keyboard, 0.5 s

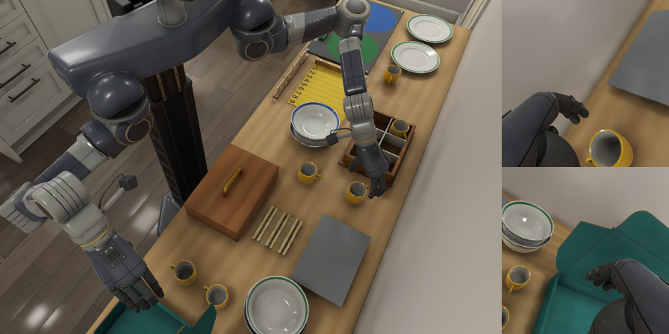R -226 749 216, 0 100 0, 70 0 -72, 96, tips 15 -12 123, 21 106 124, 4 106 125, -13 107 122, -28 104 102. L 329 919 538, 0 100 0, -52 0 85, 83, tips 15 2 124, 24 -96 125, 6 -96 125, -10 -40 66, -22 -39 60. Base. Camera 1877, 0 84 54, 100 0 0

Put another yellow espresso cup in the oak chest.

L> a5 f3 s6 e2
